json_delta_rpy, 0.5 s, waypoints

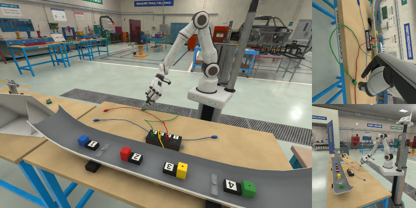R 489 -278 66, 49 -40 -78, 63 78 0, 5, tips 21 47 177, 22 86 178, 9 62 105, -14 57 94, -31 56 85. Base. Camera 1200 372 580, -68 -55 -48, -63 77 2

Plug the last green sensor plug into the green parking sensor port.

{"arm": {"position": {"x": 18.2, "y": -9.5, "z": -33.2}, "rotation": {"roll": -0.6, "pitch": -0.4, "yaw": -0.5}, "thumb": {"thumb_x": -0.1, "thumb_y": 0.1, "thumb_z": 0.0}, "index": {"index_x": -0.2, "index_y": -0.1, "index_z": -0.1}, "middle": {"middle_x": 0.0, "middle_y": -0.1, "middle_z": 0.0}, "ring": {"ring_x": -0.1, "ring_y": 0.0, "ring_z": 0.1}, "little": {"little_x": 0.3, "little_y": 0.0, "little_z": 0.0}}, "base": {"forward": 0.0, "left": -0.2, "turn_left": 0.0}}
